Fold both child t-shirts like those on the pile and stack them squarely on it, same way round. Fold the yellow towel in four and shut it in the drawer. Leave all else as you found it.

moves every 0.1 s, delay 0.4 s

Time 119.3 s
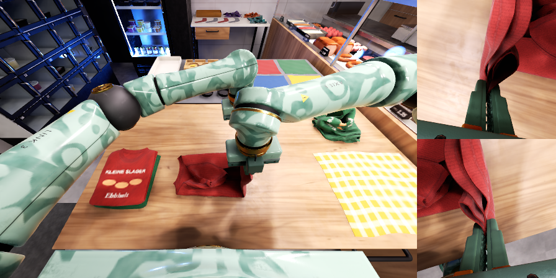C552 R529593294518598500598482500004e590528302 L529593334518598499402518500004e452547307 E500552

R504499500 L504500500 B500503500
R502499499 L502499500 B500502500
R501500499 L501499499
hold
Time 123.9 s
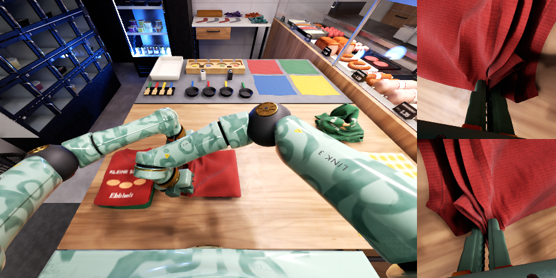C552 R483631292534594500594466500018e531553302 L483631334535594499406535500012e406575291 E500552

R487495499500499504500 L488495500500500504500
R484495500501499507500 L484495500500500507500
R483494500501500509500 L483494499499500509500
R487489500500500511500 L486488500499500511500
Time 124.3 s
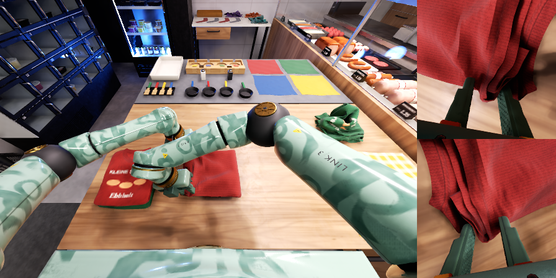C552 R481630291534594499594466499031e529552301 L481630334535594500406535500030e404575290 E500552

R492482500500500512500 L492482500500500513500
R502476501500500512500e529497511 L502476501500500512500
R512473501500500512500 L512473501500501511500
R525476501500500510500 L525476502500501510500
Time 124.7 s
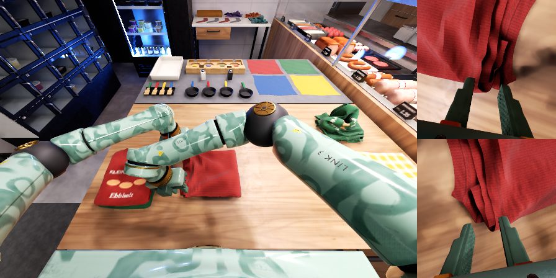C552 R474628292525597500597475499031e529552301 L475627334525597500403525500030e402571291 E500552

R536482502500500507505 L536482502499500509506
R545490502500500506500 L544490502499500507500
R550498501500500506505 L549497502500500506510
R552505501499500506500 L551503502501500506500
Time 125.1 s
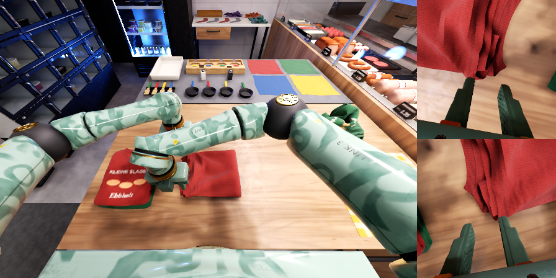C552 R475618292507600500600493499031e541550306 L475618334508600500400508500030e408562298 E500552

R552510502499500504500 L551509502501500505512
R551514501500500503500 L551513501501500504500
R549516499500500504500 L549515500501500504500
R543515498500500503500 L544515500501500503500
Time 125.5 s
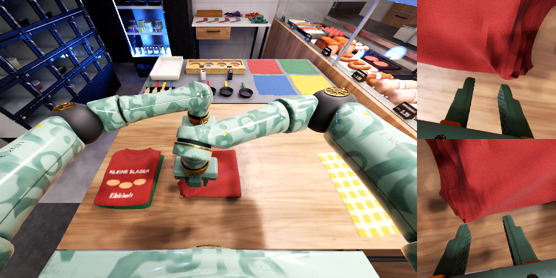C552 R493613293495600501600505500040e566549308 L493613335496600499400496500030e429556306 E500552

R535514499500500502500 L536514500
R524511500 L524511500501500500500
R514507500 L513508500
R506503499 L506504501
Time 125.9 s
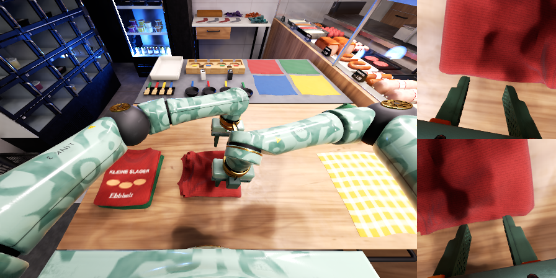C552 R516618293488599500599512499040e594552300 L516618336488599499401488500042e458557304 E500552

hold
hold
hold
R499507500 L499507498
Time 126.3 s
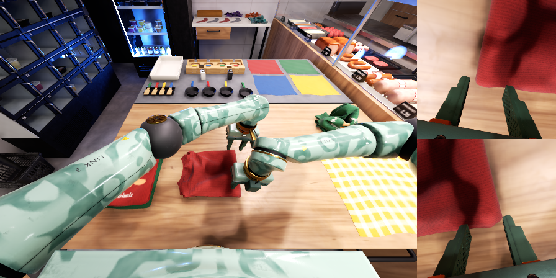C552 R527623293486599500599514500040e605554292 L527623336486599499401486500042e474558297 E500552

R499515501 L498514496
R499517501 L498517496500501500500
R499516501 L498516497501501500500
R499516500 L499516496
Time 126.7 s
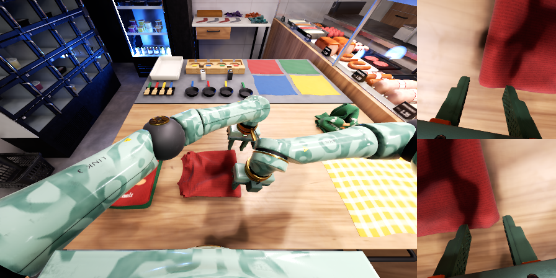C552 R528624293486599500599514499040e606554292 L528623336486599499401486500042e475558297 E500552

R499515500 L498514497
R499509500 L499508498
hold
L500500499
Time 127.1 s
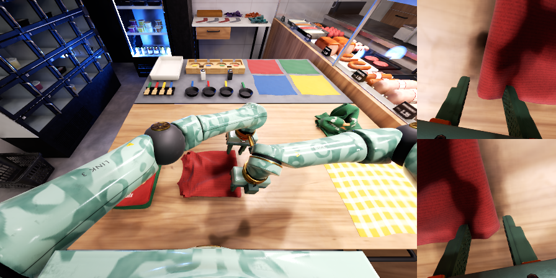C552 R527631294486599500599514499040e605558292 L527630335486599500401486501042e475562296 E500552

hold
hold
hold
R500500500 L500501500
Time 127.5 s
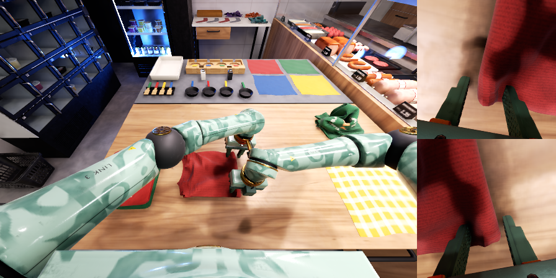C552 R527635294486599500599514499040e604561291 L527634334486599500401486501042e475564295 E500552

R500501500 L500502500
R500502499 L500502499
R499502499500500500495 L499502499500500500493
R499502500
R499502500500500500493 L498501500500500500488
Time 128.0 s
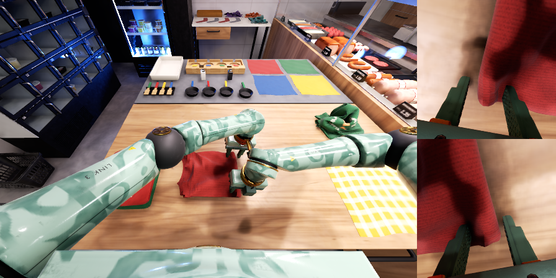C552 R527635294486599500599514499040e604560291 L527635334486599500401486501042e475564295 E500552

hold
R499501500500500500490 L499502500500500500490
R499501500500500500490 L499502500500500500490
R499502499500500499492 L499502499500500499492
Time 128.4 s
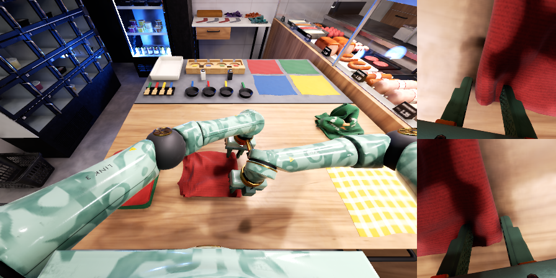C552 R527636294486599500599514499035e604561291 L526635334486599500401486501035e475565295 E500552

R499502499
R499502500500501500493 L498502500500500500493
R499502500500500500493
R499502500499500500495 L498503500500500500495
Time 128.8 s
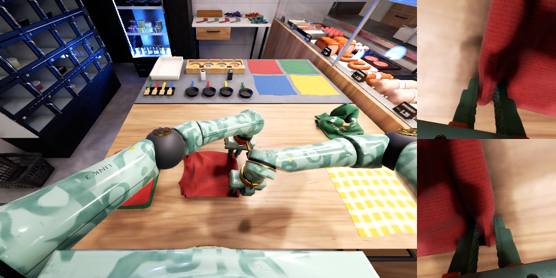C552 R526636294486599500599514500020e603561292 L526635334486599501401486501020e475565295 E500552

R498502500499500500495 L497503500500500500495
hold
L498502501
hold
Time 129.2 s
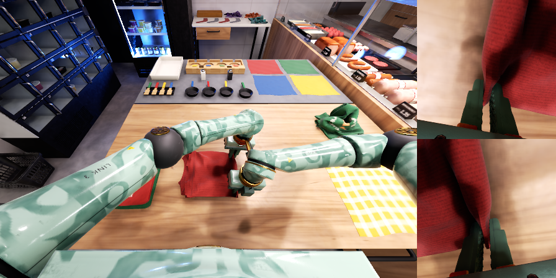C552 R525636294486599501599514499009e603561292 L526635334486599501401486501010e474565296 E500552

hold
R498494499 L496497500500499500500
R496485499500500499500 L493490500499499500500
R492475500 L490479501
R488468500500500499500 L489469500500500499500
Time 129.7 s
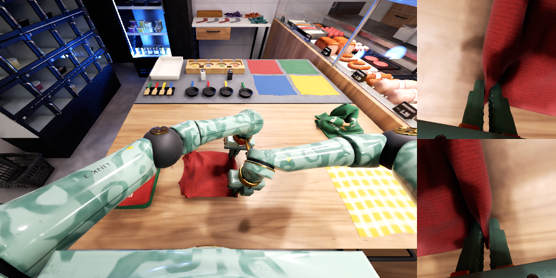C552 R525636294486599500599514499008e602562292 L525635334486599501401486501008e473565296 E500552

R486464500500500498500 L487464500500500498500
R486465500500499498500 L486465500499499498500
R486465500500499498500 L485465500499499498500
R486466500500499498500 L485465500
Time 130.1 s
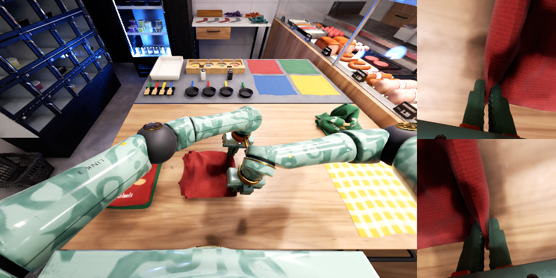C552 R523630294487599500599513499008e601558294 L523630334486599500401486500007e468563298 E500552

R485466501500499498500 L484465501500499498500
R485467501499498498500 L483466502499498498500
R486467502499497497500 L481466502499497498500
R486468503500496497500 L481467503500496498500
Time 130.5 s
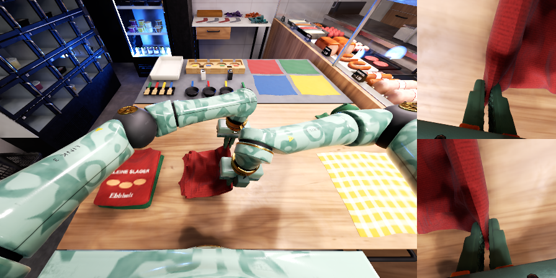C552 R517614294490599500599510500008e595550300 L517614334490599500401490499007e457557304 E500552

R486468503500495497500 L480467503500495497500
R488469503500495497500 L480468504500495497500
R490471506501492496500 L479471506500493496500
R493476509501490495500 L480476507500490495500
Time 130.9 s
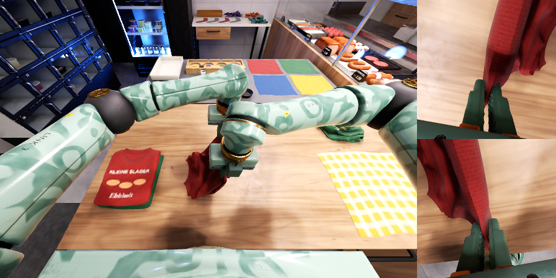C552 R511599295493600500600507502008e586541304 L510599335493600500400493497007e446548308 E500552

R497483513501488495500 L481482511500487495500
R501488517501486495500 L483488514501486496500
R505491520501486495500 L486491515501486496500
R506493521502486496500 L487493515501486496500
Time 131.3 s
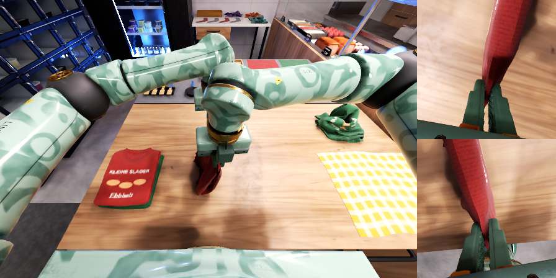C552 R506586297499600500599501512008e578530306 L501586337499600500401499488007e435540309 E500552

R506494522502486496500 L486494515502486497500
R506494523502485496500 L487494514502485497500
R506495524502485497500 L488495514502485497500
R506496524503486497500 L489496514502486497500
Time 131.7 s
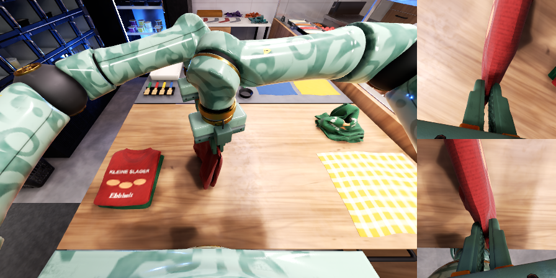C552 R506580304507600502595493531007e575521306 L493580343506600502405506468007e427537308 E500552

R507497524503486497500 L490497513502486497500
R506497525503485497500 L491497513503485497500
R506497526503485497500 L491498513503485498500
R506497526503486497500 L492498512503486498500
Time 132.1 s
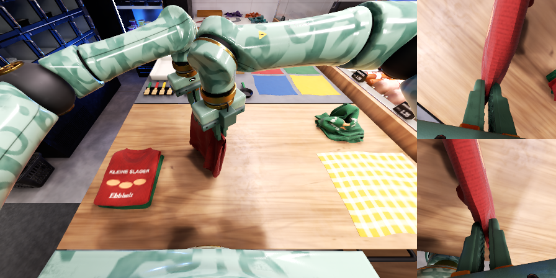C552 R509577315511599506585488551007e574516305 L488577349510599506415512448007e422536307 E500552

R507498527503486497500 L493499512503486498500
R507499527503485498500 L493499512503486498500
R506499528504485498500 L494499512503486498500
R506499529504486498500 L495499512504485498500
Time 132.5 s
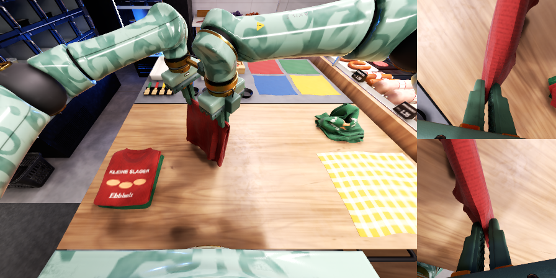C552 R511576327513598513571482568007e574513304 L483576355513598513430518431007e419536306 E500552

R505500529503486498500 L496500512504485498500
R505500530504485498500 L496500512503486498500
R505499530504485499500 L496500513503486499500
R505500531504486499500 L497500513504486499500
